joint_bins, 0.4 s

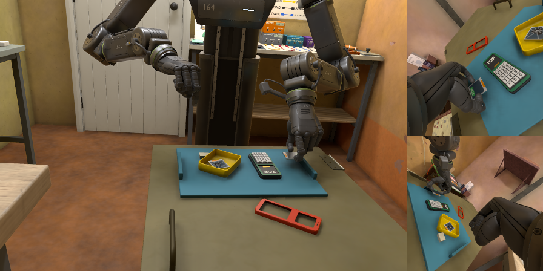R joints 16 37 -40 120 35 -37 -3, 474 -43 130, 40 31 -86, 51 70 49, 0, tips 18 37 68, 15 40 104, 5 37 63, -9 34 56, -19 33 50. L joints 9 28 -29 112 4 -78 45, 481 189 29, 0 0 -100, -99 -17 0, 18, tips 14 -18 91, 14 -59 92, 5 -38 53, -8 -36 47, -18 -35 43. Torso joints 693. Base. Camera 1145 58 331, -92 -10 -38, -13 99 6

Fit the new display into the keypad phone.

128 128 128 128 128 128 128 0 128 128 128 128 128 128 128 128 128 128 128 128 128 128 128 146 148 117 118 186 162 67 9 128 128 128 128 128 128 128 128 128 128 128 128 128 128 128 128 128 128 128
